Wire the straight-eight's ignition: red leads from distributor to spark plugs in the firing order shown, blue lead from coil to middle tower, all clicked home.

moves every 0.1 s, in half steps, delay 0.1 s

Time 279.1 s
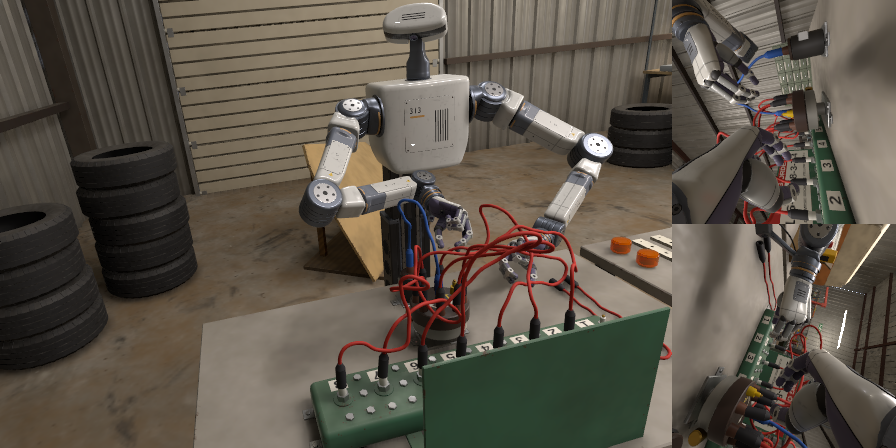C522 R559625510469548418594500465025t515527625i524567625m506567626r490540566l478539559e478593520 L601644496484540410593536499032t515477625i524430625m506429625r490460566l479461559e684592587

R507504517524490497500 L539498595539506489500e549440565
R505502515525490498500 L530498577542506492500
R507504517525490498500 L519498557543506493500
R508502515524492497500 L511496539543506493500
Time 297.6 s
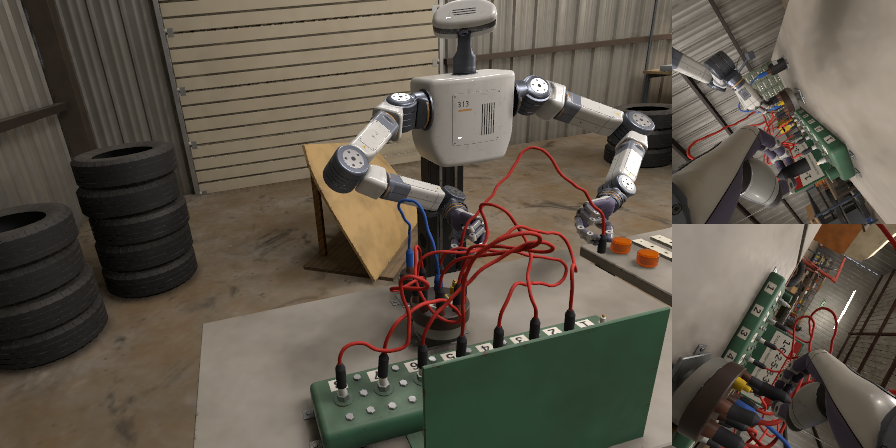C522 R562625493444520419582502443013t515533624i523561625m506561625r490543556l478542551e497576530 L653630508488523404599500487013t515468624i524440625m506440625r490457556l478458551e729588613

R476500455 L472510465497500500500
R479500460 L477508469497500500500
R487500472 L484506478
R493500486 L491502489
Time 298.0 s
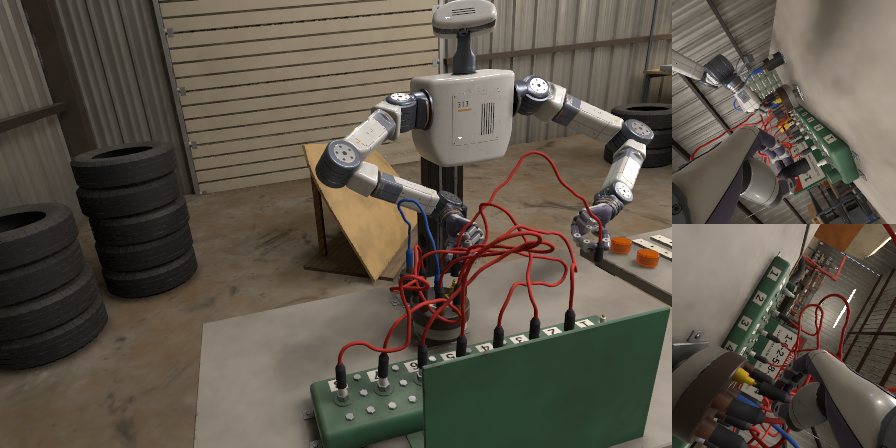C522 R557625485444520419582502443013t516533624i523561625m507561625r490543556l478542551e493573533 L648632501488521403599499488013t515468624i524440625m506440625r490457556l478458551e725593607

R497500497e503494497
hold
hold
hold
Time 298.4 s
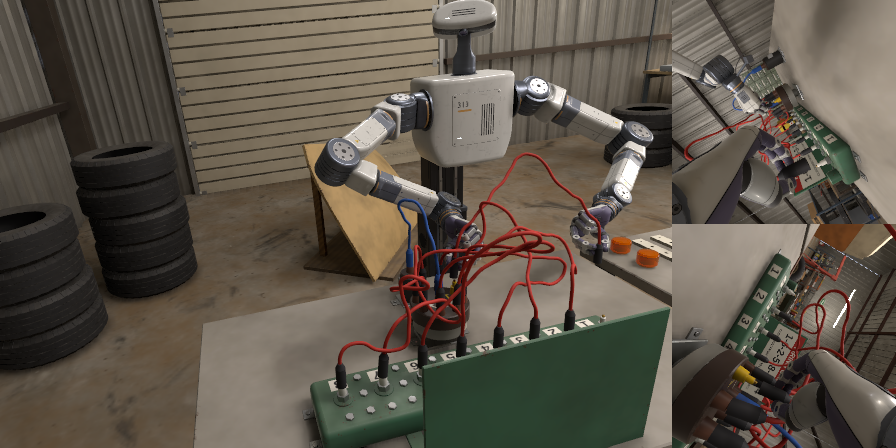C522 R556625484444520419582502443013t516533624i523561625m507561625r490543556l478542551e492572533 L647632500488521403599499488013t515468624i524440625m506440625r490457556l478458551e724594606

hold
L500500500
hold
hold
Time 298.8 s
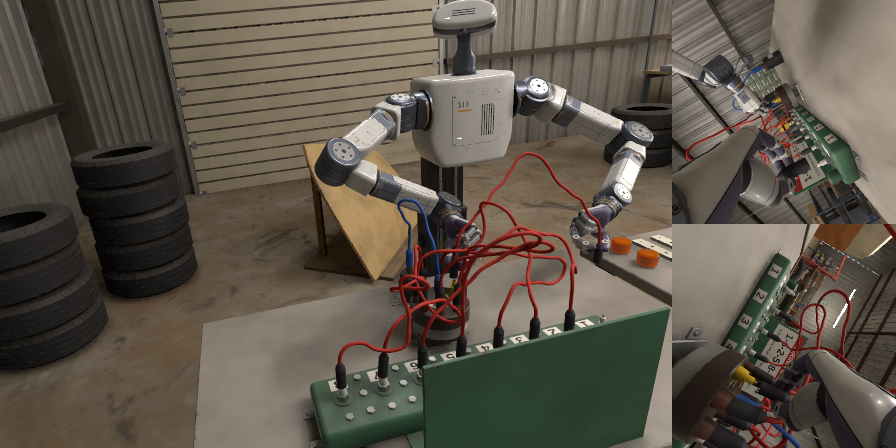C522 R556625484444520419582502443013t516533624i523561625m507561625r490543556l478542551e492572533 L647632500488521403599499488013t515468624i524440625m506440625r490457556l478458551e724594606

hold
L492500485
L482498466498502499500
Rt502517494 L466496436
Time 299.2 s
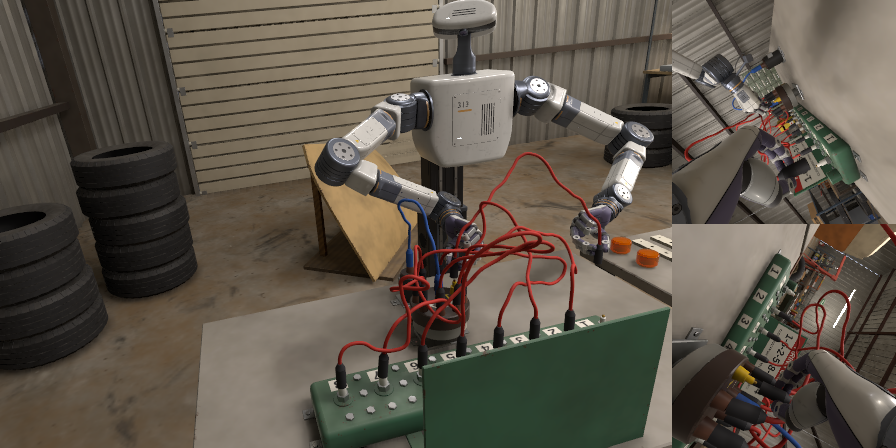C522 R556625484444520419582502443013t516533624i523561625m507561625r490543556l478542551e492572533 L646632499488521403599499488013t515468624i524440625m506440625r490457556l478458551e724594605

L455494412500502500500
L445494396502504501500
L445492396t504480493i499508497m499511494
L451494401t504477492i498509497m499512494
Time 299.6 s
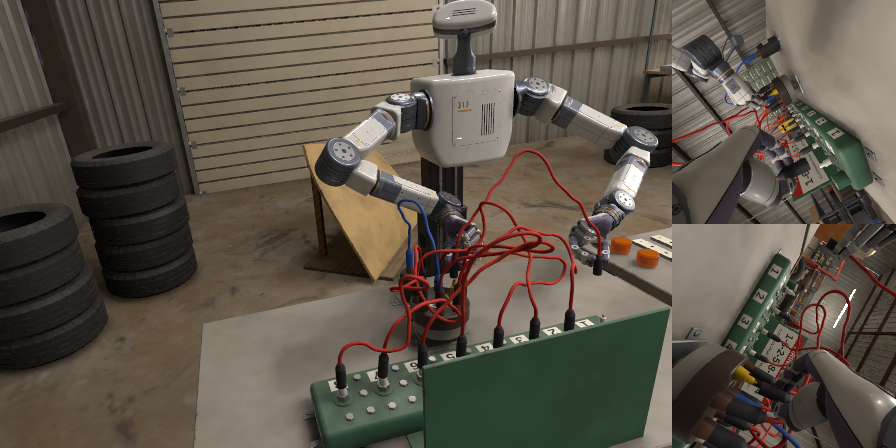C522 R556625484444520419582502443013t515533624i523561625m507561625r490543556l478542551e492572533 L636631480486521403599499485013t515468624i524440625m506440625r490457556l478458551e714594584

L459496410500502500500t504475491i498510496m499513493e446480413
L467496420
L473496425
L476500431
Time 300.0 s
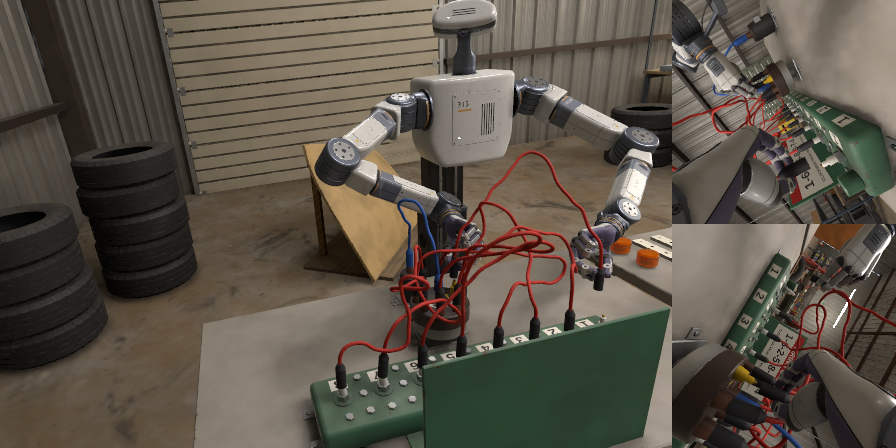C522 R556625484444520419582502443013t515533624i523561625m507561625r490543556l478542551e492571533 L629630466485521403599499484013t515468624i523440625m506441624r490457556l478458551e706591572

L479498433t503474490i498511496m500511496
L479498442
L483498456
L491498474
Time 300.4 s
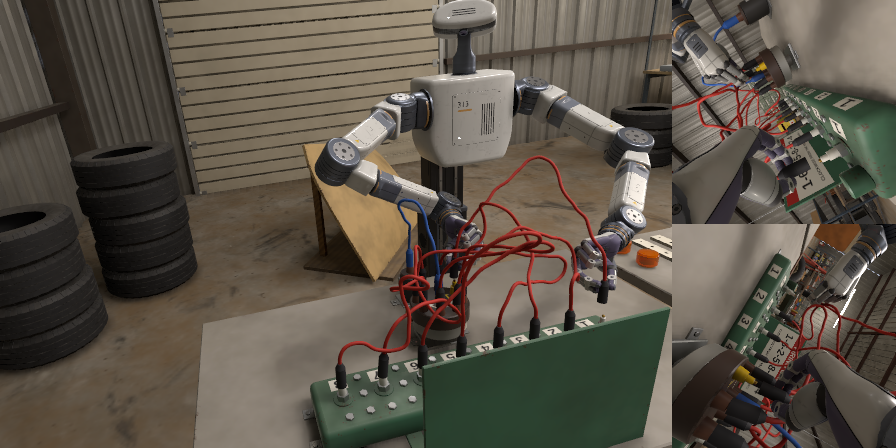C522 R556625484444520419582502443013t515533624i523561625m507561625r490543556l478542551e492572533 L625630454485521403599499484013t515468624i523440625m507440625r490457556l478458551e696589562

hold
hold
L500500500
hold
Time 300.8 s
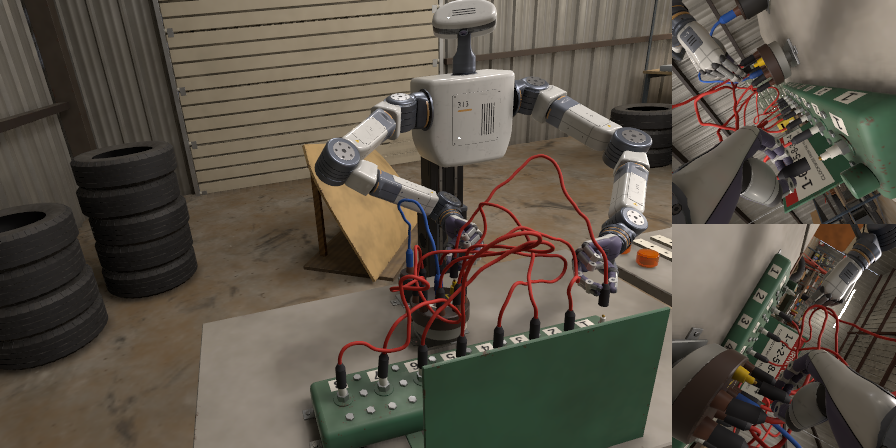C522 R556625484444520419582502443014t515532624i523561625m507561625r490543556l478542551e492571533 L624630452485521403599499484013t515467624i523440625m507440625r490457556l478458551e693588560

hold
hold
Rt501516495 L498502499
hold
hold
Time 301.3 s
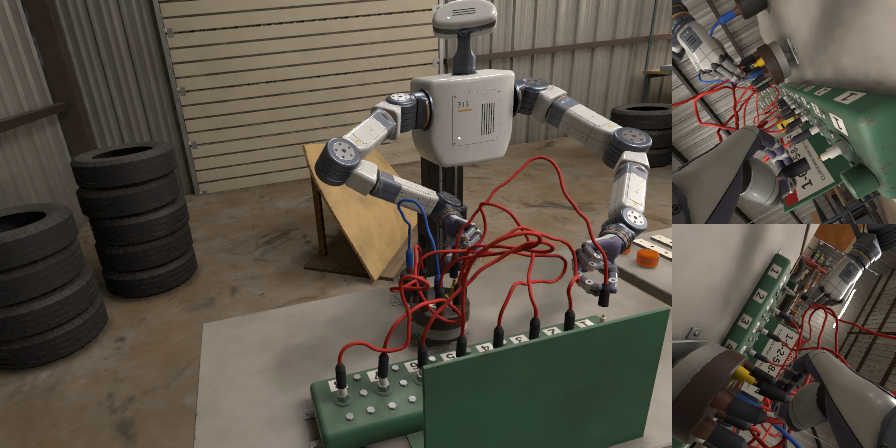C522 R556625484444520419582502443014t515532624i523561625m507561625r490543556l478542551e492571533 L624630452485521403599499484013t515467624i523440625m507440625r490457556l478458551e693588560

L498500499
hold
hold
R500502500498502496500 L498508490502498501500
R501504498497502492500 L498516485505498504500
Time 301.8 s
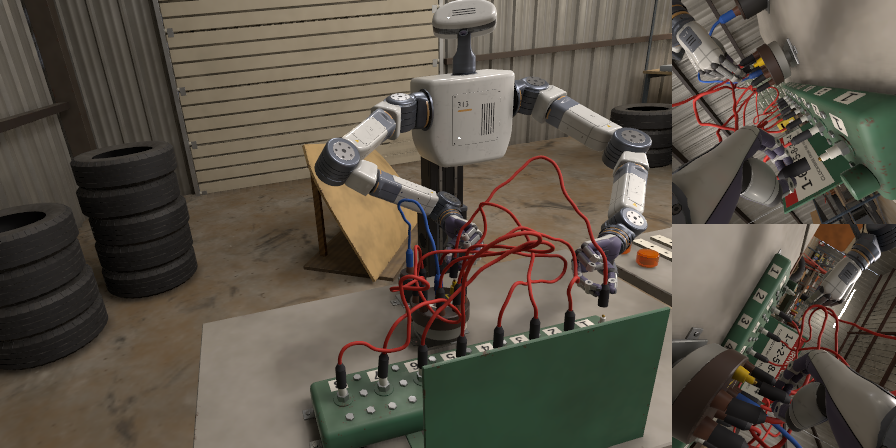C522 R556625484444520419582501443014t515532624i523561625m507561625r490543556l478542551e492571533 L624630452485521403599499484013t515467624i523440625m507440625r490457556l478458551e693588560

R500510497495502490500 L497522482505498504500
R500514497497502492500 L498522487505498504500
R500516500 L498520493
R502514501 L498516499
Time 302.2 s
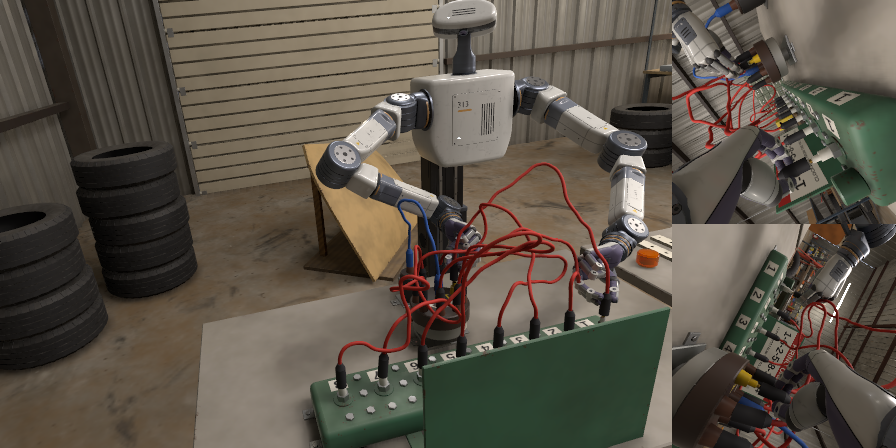C522 R556627484444521420581495442014t515532624i523561625m507561625r490543556l478542551e493573533 L623634449485523404599502485013t515467624i523440625m507440625r490457556l478458551e689589558

R500514500 L501514498
R500512500 L501512498
L500506497500500500500
R498504499 L498504499t502481493i499508497m499509496r499500499
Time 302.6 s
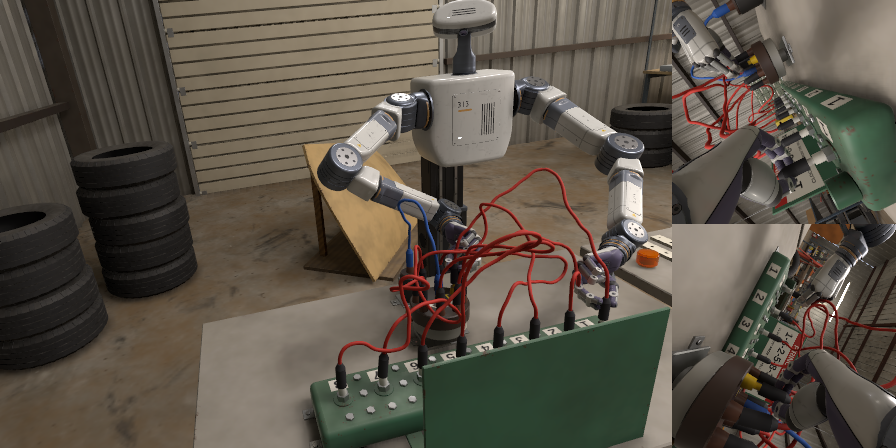C522 R557629484444520420581495442014t514532624i523560625m507561625r490543556l478542551e493575533 L624636449485523404599503486013t515467624i523440625m507440625r490457556l478458551e687591558

Rt503518494i500492497m499491496 Lt502480493i499509497m499510496
Rt504521493i499491497m499490496 Lt502481494i499508498
Rt504523492i499490497m499488495 Lt503479492i499509497
R498504499t506535483i497484493m499483491 L501504498t505467485i498515494m499516492r500500501l501500501
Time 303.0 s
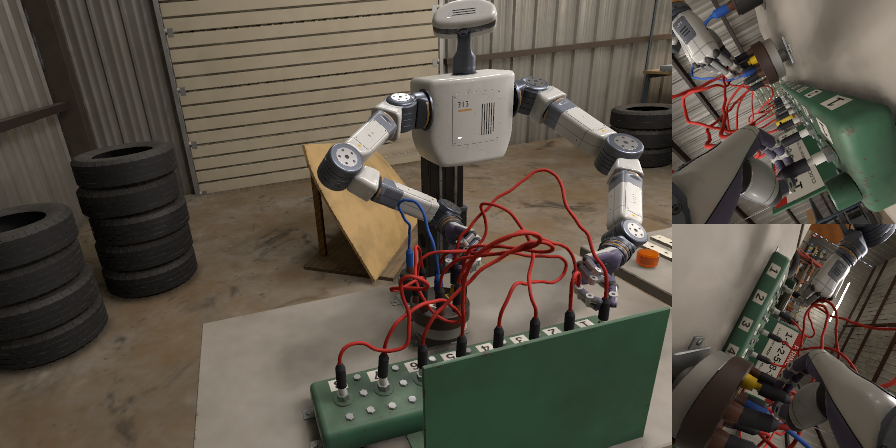C522 R557629484444520420581495442013t514532624i524560625m506561625r490543556l478542551e493575533 L623636449485523404599503485013t514468624i524440625m507440625r489457556l478458550e687591558

R498508499t507542477i496480491m499479489 L503508497t507456475i496522490m498522488
R497512497t507543476i496478490m498478488 L504512495t507456475m498523488
R497516497503500500500t508542476 L504518495
R495518496504500501500i500477490 L504522495504498498500t508456475r500500499
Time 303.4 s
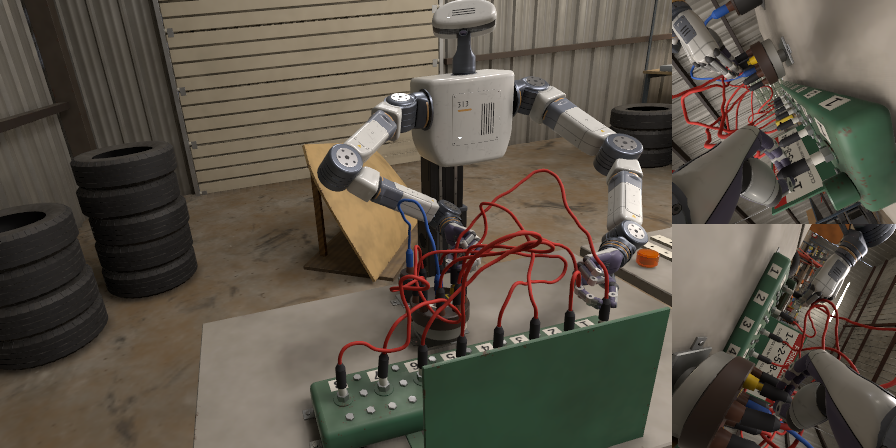C522 R556630484444520420581495442012t513533624i520560625m507561625r490543556l478542551e494576533 L624637449485522404599503485012t513467624i517440625m505440625r490457557l478458551e686592558

R493524496m498477488 L505526494i503523490
R491528495504500501500 L507528492
R490528494504502501500 L507534492503498497500
R491528492t511543475i503476489m499479488 L508536491
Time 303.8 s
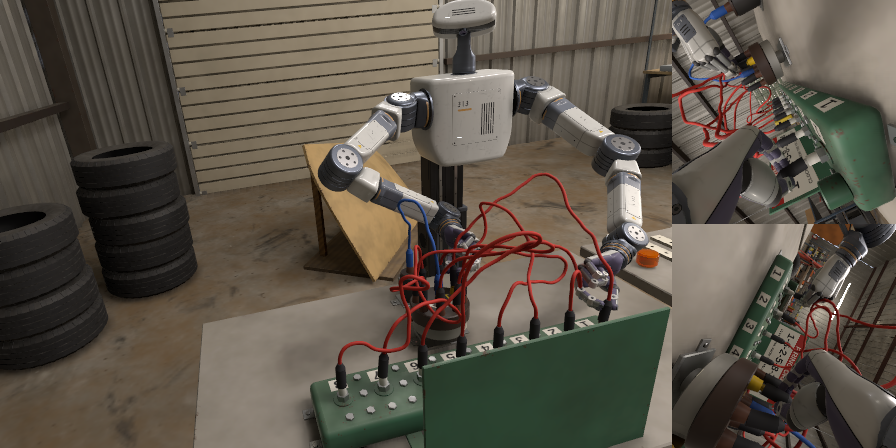C522 R556631484444521420582496442012t511533624i516560624m505560625r490543556l478542551e494576533 L624639449485523404599503486012t513467624i516440624m505440625r490457556l478458551e686592558

R489530491507502501500 L506538490505498497500
Rt510543475i502478490 L508532488
R487532494 L509532489
hold
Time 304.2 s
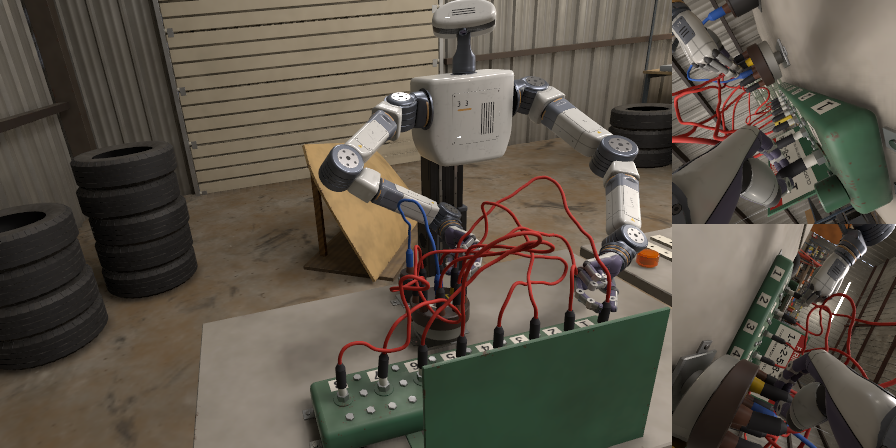C522 R556632484444522420581495442011t511534623i525560625m509561625r490543556l478542551e494577533 L624640449485523404599502485012t511466624i516440625m505440626r490457556l478458551e684593557

hold
hold
hold
R490518496505500504500 L508520491504498498500
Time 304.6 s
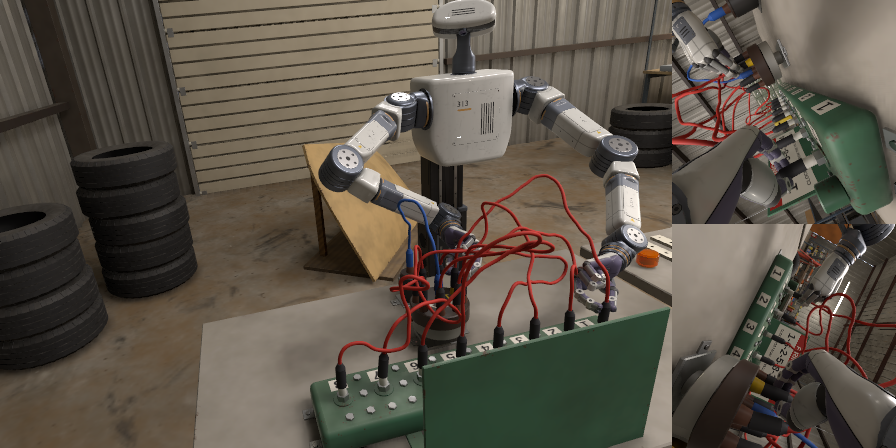C522 R556632484444522420581495442011t511534623i526560625m509562625r490543556l478542551e494577533 L624640449485523404599502485012t510466624i516440625m505440626r490457556l478458551e684593557

R493510496503500503500 L505510494501498498500
R497500497502500501500e500492497 L501500496500500500500
R500494497499500502500 L497494497
R500494497 L497492497
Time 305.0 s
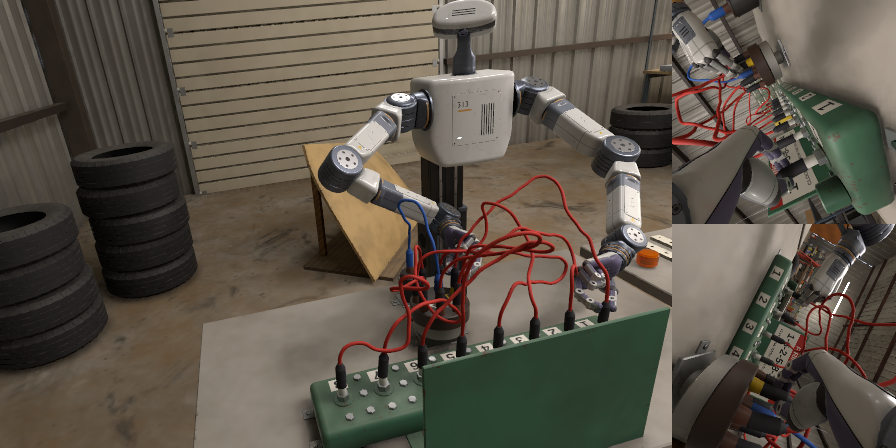C522 R557632484445522420582495442012t513534624i526560625m509561625r490543556l478542551e494577533 L624639449485523404599502485012t512467624i516440625m505440626r490457556l478458551e685593558

Ri494479491m496478489
L497494497499500502500
hold
hold
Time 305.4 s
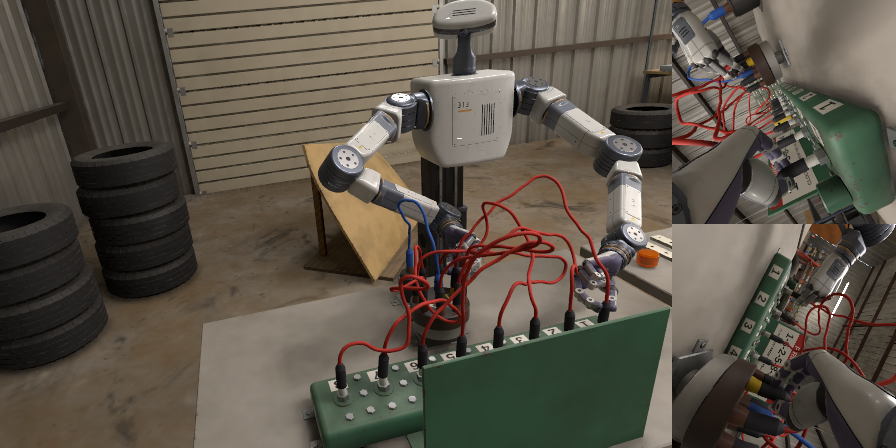C522 R557631484445521419582494442010t515534624i531559625m503560625r490543556l478542551e494576533 L624639449486524404599502486012t513467624i517440625m505440626r490457556l478458551e686593558

Lt508455474
Rt506544475m502477488
R497502500
hold
hold
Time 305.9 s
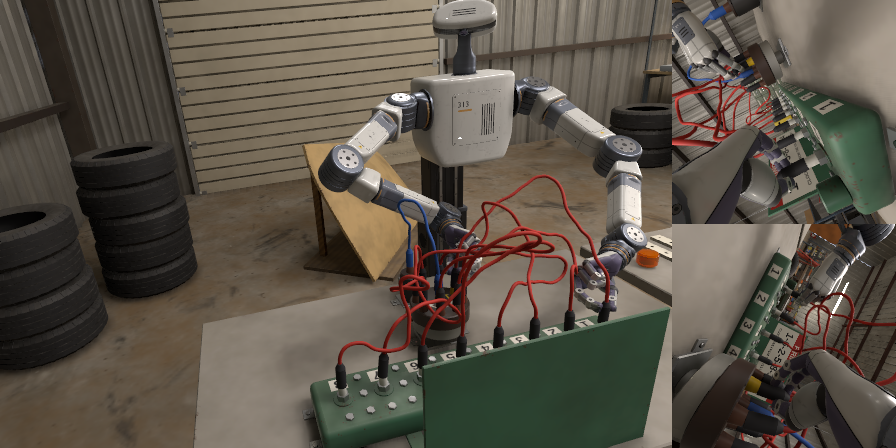C522 R557631484445520419582494442010t516534624i531559625m506560625r490543556l478542551e494576533 L624639449485523404599503486012t513467624i517440625m505440626r490457556l478458551e686593558

hold
R497500500
R497498500
R497496500
Lt507455474
R497498500
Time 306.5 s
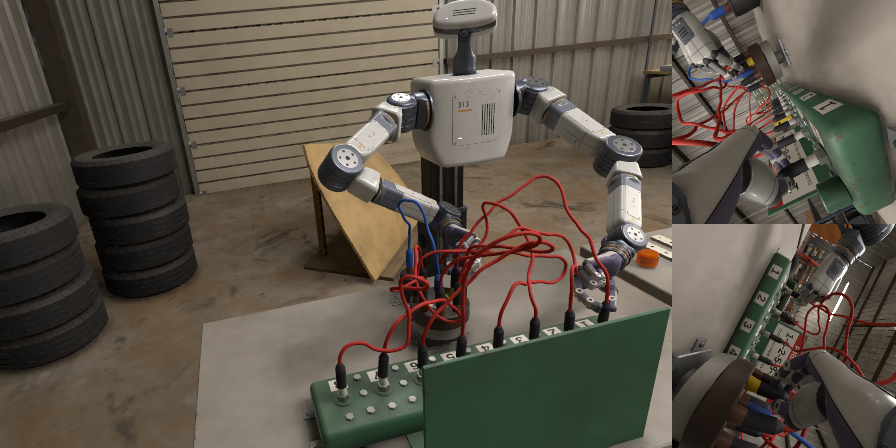C522 R557630484445521419582495443010t517534624i532559625m506560626r490543556l478542551e494576533 L624639449485523404599503486012t513467624i517440625m505440626r490457556l478458551e686593558

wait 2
Rt502524490i492488496m500487494 Lt503475491i503513496m500512495
Rt500499500i500499500m500499500 L498496499t501500500i500501500m500501500
Rt500498500i501502500m500502500 Lt500502500i499498500m500498500
Rt499496500i502503499m499504500 Lt499503500i497496500m500496500
Rt499494499i499507499m500507499r500499502l500499501 Lt500510499i499488500m500490499r500501502l500501502
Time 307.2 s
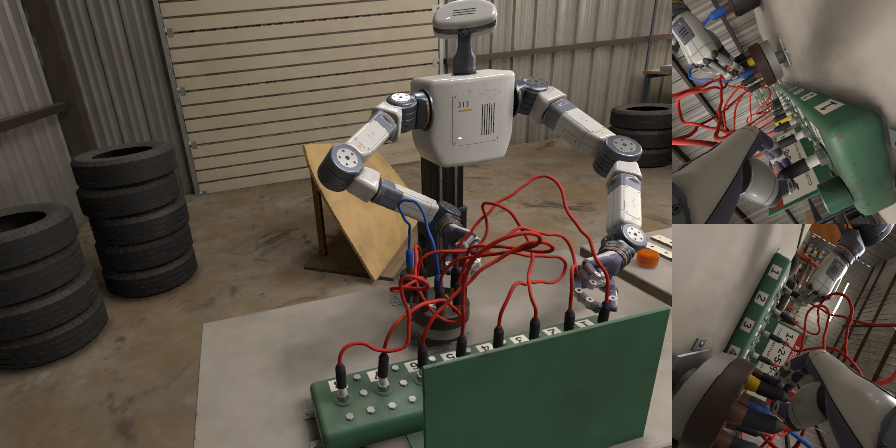C522 R556630484445520419582495443014t518532624i532561625m506561626r490543556l478542551e493576533 L623639449485523404599503485016t513470625i517439625m505439626r490457556l478458551e686593558

Rt498494500i496506500m500507499r500498505l501497503 Lt501510499i503490500r500501504l500501504
Rt498496501i494504501m500503500r500499504l501498505 Lt502506500i505495501m501495500l500501503
Rt498497501i494500501m500499500r500497504l500499503 L500500500t502501500i504499500m501499500r500501506l501501505
Rt498497501i495499500r500498504l500500502 Li503501500
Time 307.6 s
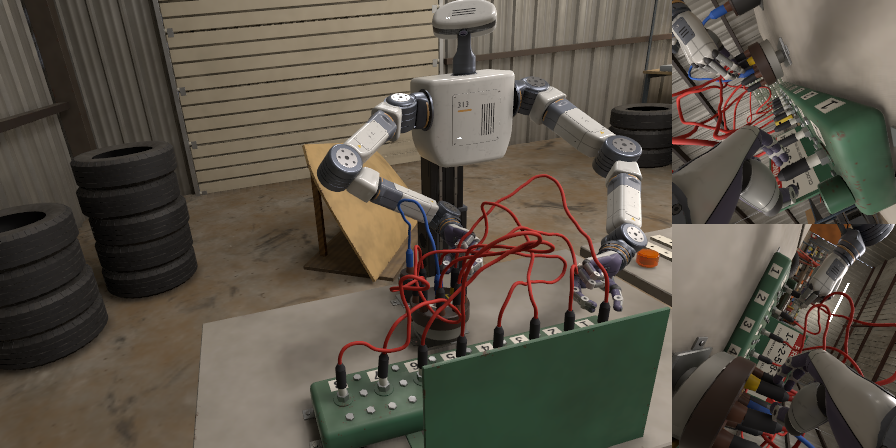C522 R556630483444520419582495442025t516529624i529568625m506568625r490542560l479539554e493576533 L623639448485523404599503485034t514479624i519429625m505429625r490458560l478460554e686593558

Rl500500502 Lt501498500i502500500r500501504l501501504
R503498505i499499500 L499498507i502500500r500500502l500500502
R509494514r500500502 L501494520r500500502
R519490524t498497500l501500502 L506490535l500500501
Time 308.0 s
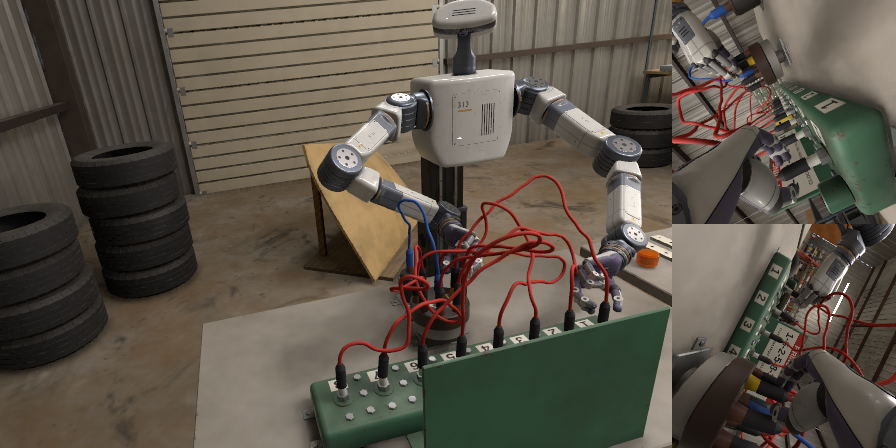C522 R556630484444520419582495442024t515528624i524567625m506566625r490540564l478539557e494576533 L623639449485523404599503486032t515477624i523430625m506429626r490459565l479461559e686593558

R526488534t499499500 L509486548r500501501
R534486543t500501500r500501501 L514484560
R539488553t501502500l500500501e539518483 L520484571
R542490561l500500501e540532488 L529482579
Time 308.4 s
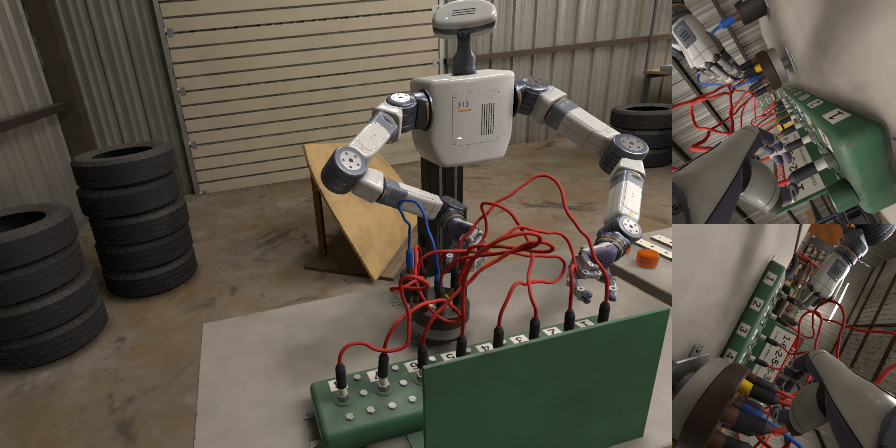C522 R562628491445521419582495443025t514526624i524566626m506566625r490540566l479539559e498579531 L625636459485523404599503486032t515477624i523430625m506429626r490460566l478461560e699594567

R548492566e541554499 L535482584
R550494571e535574512 L537482586
R548494572i499500500e538582520 L538482587
R547496571e541584526 L538482584
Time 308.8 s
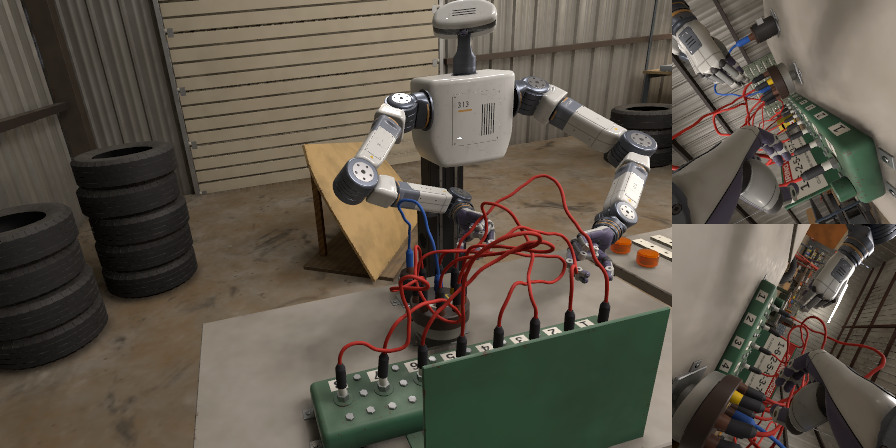C522 R570626501445521419582495443024t515527624i524566626m506566625r490540566l479539559e504587531 L632633472485523404599503486032t515477624i523430625m506429626r490460566l478461560e709594577

R547496568e544584531 L538484584
R543496560e540576533 L533486574
R531496546e529562534 L525488557
R519498527e517540526 L515492534
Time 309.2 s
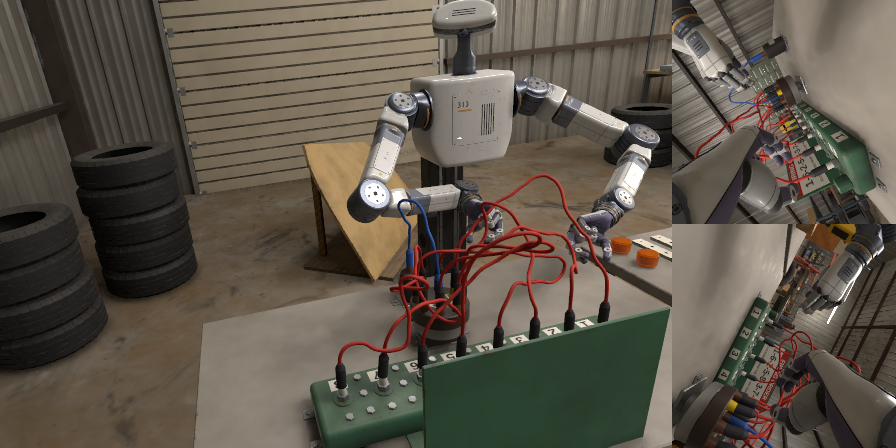C522 R579626514444521419582495442024t515527624i523566626m506566625r490540566l479539559e512602536 L639630488486523404599503486032t515477624i523430625m506429626r490460566l478461560e719593591

R506500511
R502500501500500500500 L500500503
hold
hold
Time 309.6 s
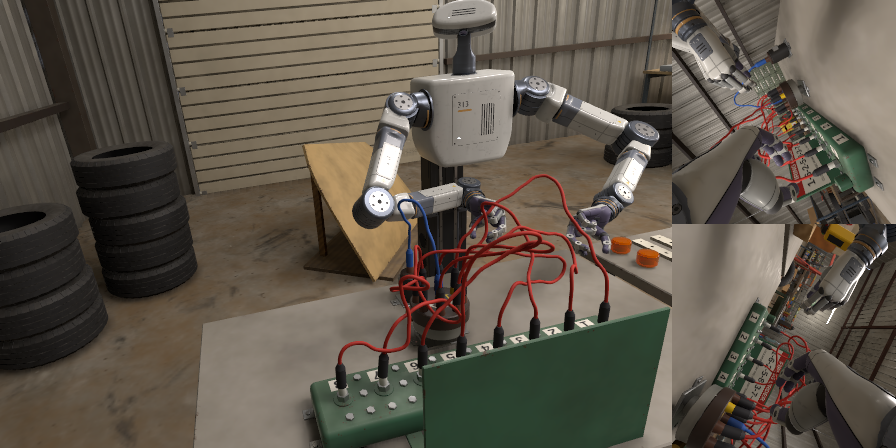C522 R582625518444521419582495442024t515527624i523566626m506566625r490540566l479539559e514607539 L641629493485523404599503486032t515477624i523430625m506429626r490460566l478461560e721592595

hold
hold
hold
R501500498 L503500500
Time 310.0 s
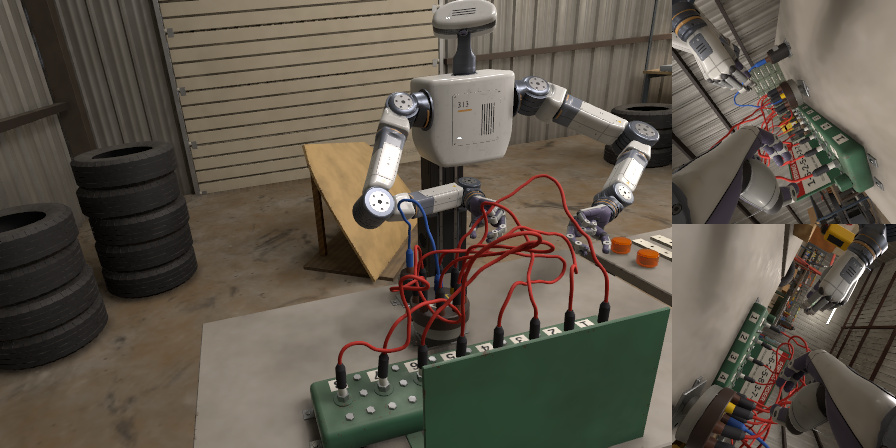C522 R582625518444521420582495442024t515527624i523566626m506566625r490540566l479539559e514607539 L641629493485523404599503486032t515477624i523430625m506429626r490460566l478461560e721592595

hold
hold
hold
hold
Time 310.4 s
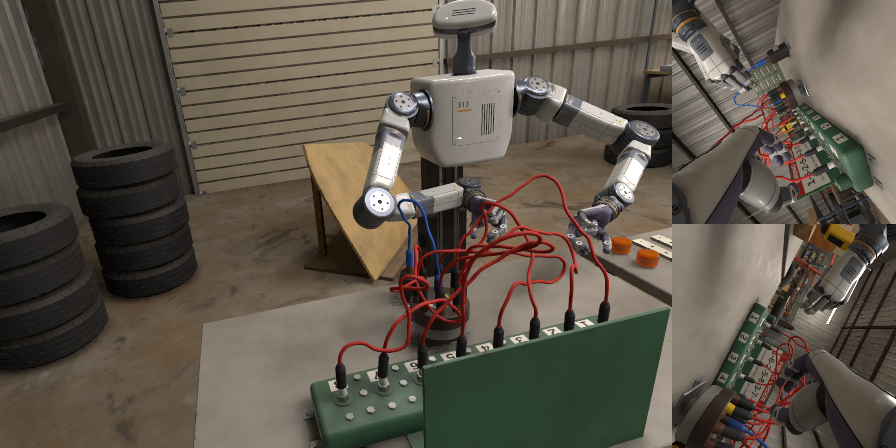C522 R582625518444521420582495442024t515527624i523566626m506566625r490540566l479539559e514607539 L641629493485523404599503486032t515477624i523430625m506429626r490460566l478461560e722592595

hold
hold
hold
hold
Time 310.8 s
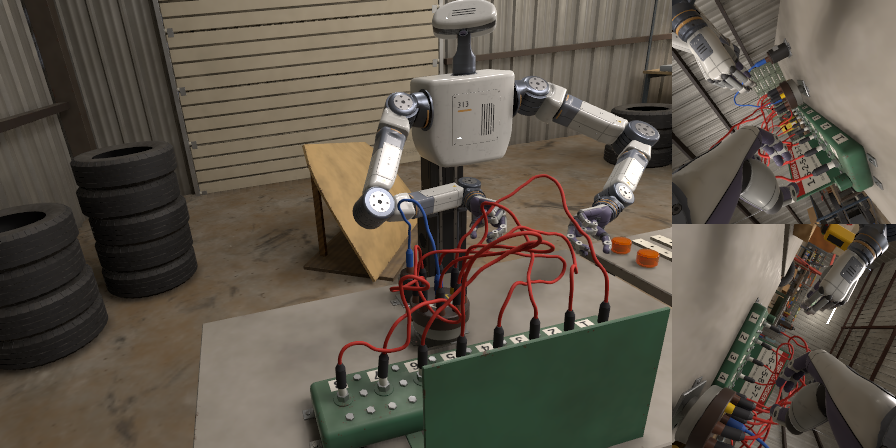C522 R582625518444521420582495442024t515527624i523566626m506566625r490540566l479539559e514607539 L641629493485523404599503486032t515477624i523430625m506429626r490460566l478461560e722592595

hold
hold
hold
hold
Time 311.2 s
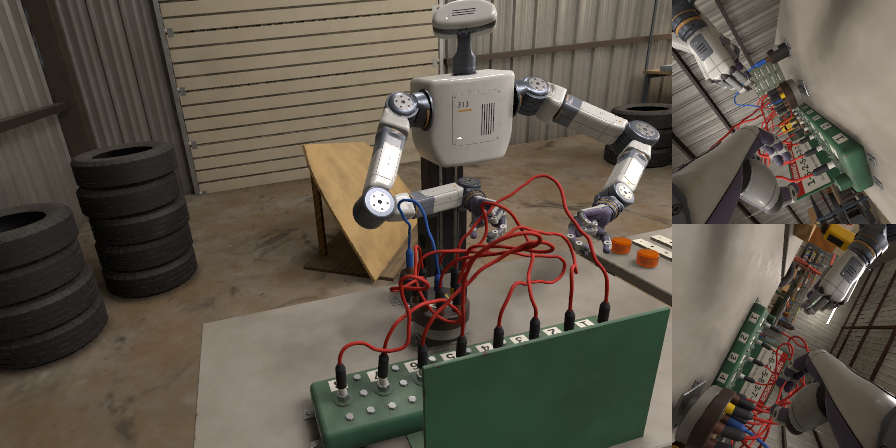C522 R582625518444521419582495442024t515527624i523566626m506566625r490540566l479539559e514607539 L641629493485523404599503486032t515477624i523430625m506429626r490460566l478461560e722592595

done
